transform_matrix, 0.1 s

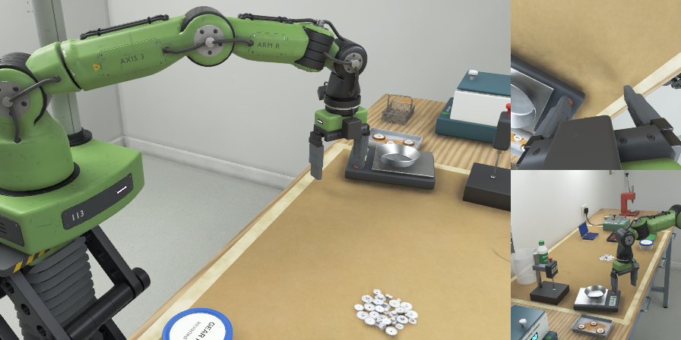R 455 381 39, 1 2 -100, -57 -82 -3, 94. Camera 741 -491 475, -43 79 -44, 88 48 0
matrix: 0.822 -0.570 0.015 0.455 -0.570 -0.821 0.021 0.381 0.000 -0.025 -1.000 0.039; gripper: 0.094

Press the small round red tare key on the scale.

matrix: 0.821 -0.571 0.013 0.454 -0.571 -0.821 0.018 0.380 0.000 -0.023 -1.000 0.036
